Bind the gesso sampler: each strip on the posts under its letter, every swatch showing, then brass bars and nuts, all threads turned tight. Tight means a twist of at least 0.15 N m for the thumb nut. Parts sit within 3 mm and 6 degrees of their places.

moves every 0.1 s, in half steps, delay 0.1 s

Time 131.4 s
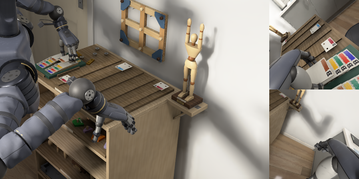C532 R489714530500600500584500554096t515488623i521606624m504606625r487607622l472604602e414693465 L428760739500600500433500575052t515488624i524422625m507422625r490457555l478459551e352675729

L500522500
L500526500
L500524500
L500514500
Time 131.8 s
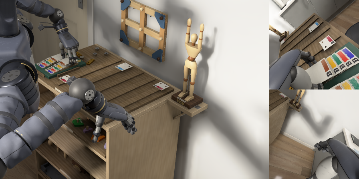C532 R489714530500600500584500554096t515488623i521606624m504606625r487607622l472604602e414693465 L428765739500600500433500575052t514488624i524422625m507422625r490457555l478459551e354676731

L500506500
hold
hold
L501498502t501489499i500504500m499505499
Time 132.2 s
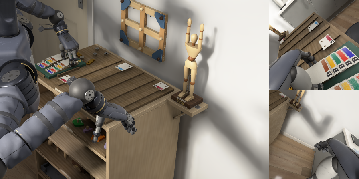C532 R489714530500600500584500554096t515488623i521606624m504606625r487607622l472604602e414693465 L428765739500600500433500574051t514488624i524422625m507422625r490457555l478459551e354676731

Lt500496500i500501500m500502500
Lt500501500i500499500m500499500
Lt500502500i500498500m500498500
Lt500503500i500497500m500497500
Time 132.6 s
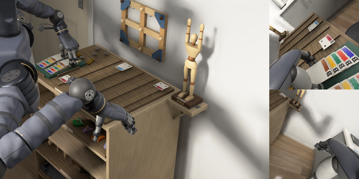C532 R489714530500600500584500554096t515488623i521606624m504606625r487607622l472604602e413693465 L428765739500600500433500574056t514490624i524420625m507420626r490457555l478459551e354676731

Lt500503500
L500496500t500501500i500497500m500497500r500501501l500501501
L500480500t500499500r500501502
L502458499r500502506l501502505
